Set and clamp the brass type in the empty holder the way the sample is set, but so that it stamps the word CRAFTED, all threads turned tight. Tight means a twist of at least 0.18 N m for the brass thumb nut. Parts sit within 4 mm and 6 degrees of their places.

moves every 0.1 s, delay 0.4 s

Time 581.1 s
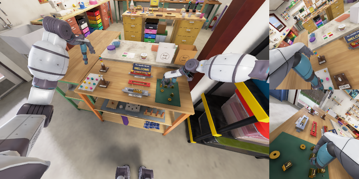C553 R573655380500600500410500543009t522537653i523579655m509554593e648549287 L418601404501600500493500400119t521513652i530370654m506370654e379614293

Ri501495500
Rt500501500i500497499
R500498500t500506498i501492497m500500497
R500489500t501512497i502488496m500499496
R499479500500498500500t501513496i502487496
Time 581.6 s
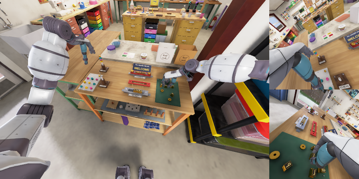C553 R573656380500600500410500543006t522539653i524576655m509554593e648549287 L418601404501600500493500400119t521513652i530370654m506370654e379615293

R494475499500487500500t502514496m500500496
R487477498500475500500i502487496m500500496
R480484498500463499500m500500496e480505524
R475492497499455499500m500500496e469507535
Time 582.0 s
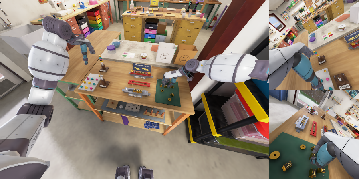C553 R573654380500600500410500543004t521539653i524574654m509554590e649548286 L418601404501600500493500400119t521513652i530370654m506370654e379614293

R472497497499452499500e461509541
R472499496499451499500m500500496e457508542
R473498496499450499500e453505541
R473499495499450499500e451503539
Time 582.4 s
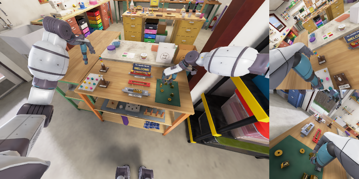C553 R567645379501600501400501503003t522540653i524574655m509554585e642549295 L418601404501600500493500400119t521513652i530370654m506370654e379615294

R473499496500451499500m500501498e451500535
R473501496500451499500e451498532
R473500496500451499500
R473500495500450499500m500501499
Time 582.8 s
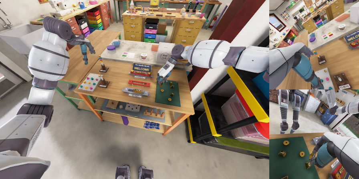C553 R558644377501600502418502444003t522540653i524574655m509554581e629551307 L418601404501600500493500400119t521513652i530370654m506370654e379615293

R473500496501450499500
R473500496501451499500
R473500495501451499500e464487514
R474500495501450499500e469484511
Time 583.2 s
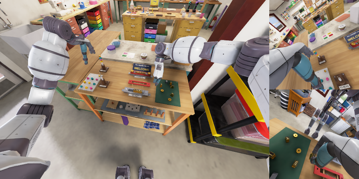C553 R545644376499600503484503401004t522540653i524574655m509555579e606550322 L418601404501600500493500400119t521513652i530370654m506370654e380614293

R474499496501450500500e474484509
R474501495500451500500e479486507
R474500496500451500500e483484505
R474499496501451501500e487482503
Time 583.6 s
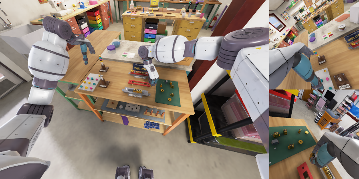C553 R536644374497600504546504411004t522540653i524574655m509556578e595548327 L418601404501600500493500400119t521513652i530370654m506370654e380615293

R474500496501451501500e491482501
R474500496500452501500e495483500
R474500496500452501500e499483499
R474501496500451502500e504484497
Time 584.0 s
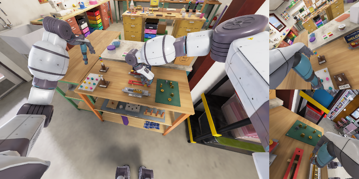C553 R525644373495600501593505464004t522540653i524574655m509556578e586541330 L418601404501600500493500400119t521513652i530370654m506370654e380614293

R474500496500451502500e506484496
R475502496500453502500e508487496
R478505496500459502500
R481505497500466502500
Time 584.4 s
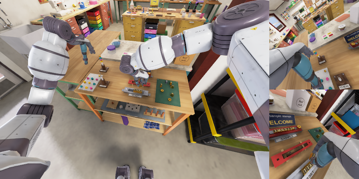C553 R514644371495600497594506535004t522540653i524574655m509556578e583534330 L418601404501600500493500400119t521513652i530370654m506370654e380615294

R487506498500475501500
R492508499499484501500
R496505500500492502500
hold
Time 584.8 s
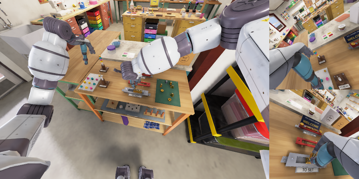C553 R503645370498600493551507586004t522540653i524574655m509556578e585528329 L418601404501600500493500400119t521513652i530370654m506370654e380615294

R500500500500500501500
hold
hold
hold
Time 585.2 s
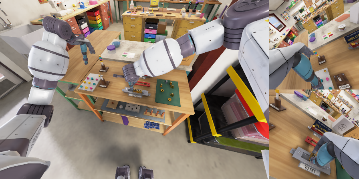C553 R499648369499600493525507596004t522540653i524574655m509556578e587529328 L418601404501600500493500400119t521513652i530370654m506370654e380614293

R500503500500501501500
R500505499500503501500
R500506499500504501500
R499505500
R499505500
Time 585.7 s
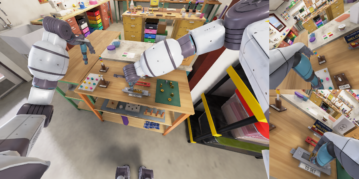C553 R499648369498600492526508596004t522540653i524574655m509556578e587529328 L418601404501600500493500400119t521513652i530370654m506370654e380614293

R500505500
R500505500
R500504500
R500503500
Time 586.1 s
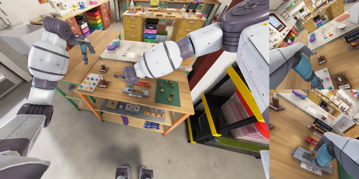C553 R499650369497600492529508595004t522540653i524574655m509556578e587531329 L418601404501600500493500400119t521513652i530370654m506370654e379615293

R500502500
R500501501
R500501501t503513496
R500502500501500500500
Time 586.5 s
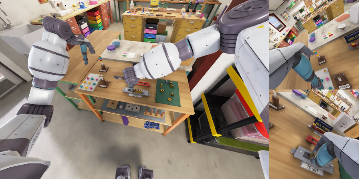C553 R499652369497600493529508595004t522540653i524574655m509556578e587533329 L418601404501600500493500400119t521513652i530370654m506370654e379614293

R500503498503500500500
R501504497505500499500
R501505497506501498500
R500504497506500499500
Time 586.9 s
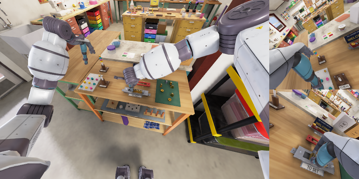C553 R499653369497600493529508595004t522540653i524574655m509556578e587533329 L418601404501600500493500400119t521513652i530370654m506370654e380615294

R500503498504500499500
hold
hold
hold
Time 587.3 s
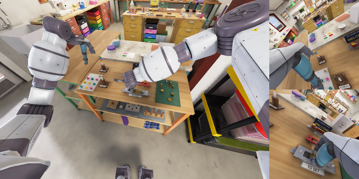C553 R499655368498600500530501595004t522540653i524574655m509556578e585535330 L418601404501600500493500400119t521513652i530370654m506370654e379615293

R500501500t501510497i501490497
R500502500t501504499i501496499
Rt500499500i500501500
R500501500
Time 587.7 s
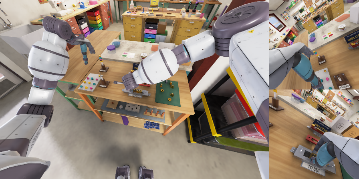C553 R499655368499600502530498595004t522540653i524574655m509556578e584536330 L418601404501600500493500400119t521513652i530370654m506370654e379615294

R500500500i500501500
Rt500499500i500501500
R500497500t500499500i499502500e499495500
R501493500t500499500e500492499
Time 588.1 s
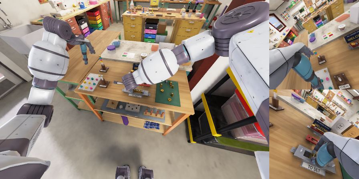C553 R499655368499600502530498595006t522539653i524575655m509556578e584536330 L418601404501600500493500400119t521513652i530370654m506370654e379615294

R503486501500504500500i500501500e501490498
R506481502500509500500i500502500m500499503e502489498
R514483503500520500500m500499505e501494499
R522488505500531500500m500500507e498502501
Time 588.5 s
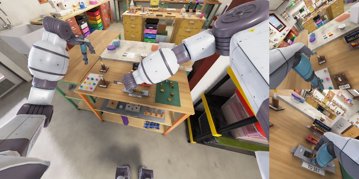C553 R499654368499600502530498595008t522538653i523577655m509556578e584534330 L418601404501600500493500400119t521513652i530370654m506370654e380614293

R528492508500541499500m500500506e496508502
R531496509499546499500t499499500m500500503e495514503
R533498509499548499500m500500503e496517503
R534500508499549499500m499500503e499519502
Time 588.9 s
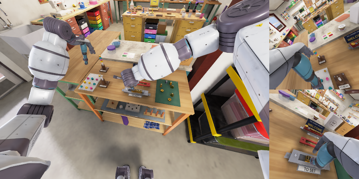C553 R504648369499600503549498587009t522538653i524579655m509554582e585532330 L418601404501600500493500400119t521513652i530370654m506370654e380615294

R534500508499549499500
R534500509499549499500m500500503
R534501508499549499500m500500503
R534501509499549499500e507510498
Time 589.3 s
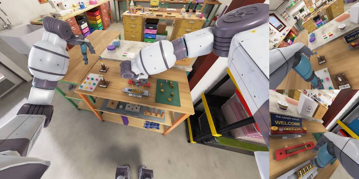C553 R519646373500600502596499529010t521537653i523579655m509554588e585538330 L418601404501600500493500400119t521513652i530370654m506370654e380615293

R534500509499549500500m500500502e508501498
R534500509499549500500e514505495
R534500508500548500500
R535500509500548500500
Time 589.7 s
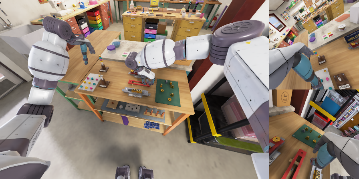C553 R533646376501600501591499458010t521537653i523579655m509554592e589545329 L418601404501600500493500400119t521513652i530370654m506370654e379615293

R535502508500548500500
R533503508500547501500
R529503507500541501500
R524504506500534500500e524506488
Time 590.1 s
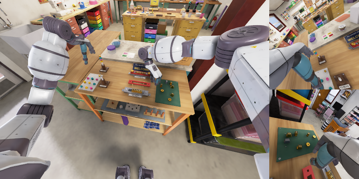C553 R546646379501600500549500413010t521537653i523579655m509554593e594548327 L418601404501600500493500400119t521513652i530370654m506370654e380615293

R517506504500525500500e517504491
R511507503500516500500
R505505502501508501500
R501502500
